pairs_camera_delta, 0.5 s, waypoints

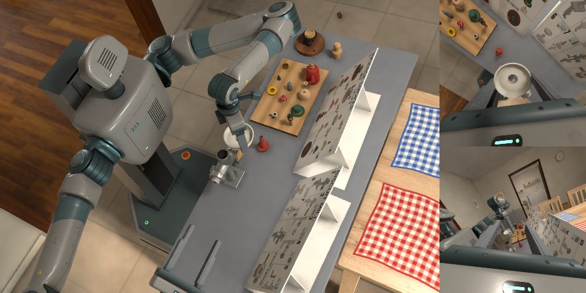R -42 233 1141, 45 -82 34, 83 53 17, 70. L 62 -35 1446, 20 48 85, 32 79 -52, 98. Base. Camera 2275, -19 -46 -86

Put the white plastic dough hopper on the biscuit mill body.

R: position x=+0 y=-1 z=+0 | L: position x=-18 y=+19 z=+3 rotation rx=+1.3 ry=+0.5 rz=+2.4 grip=-10 | base forward=+0 left=+0 turn_left=+0.0
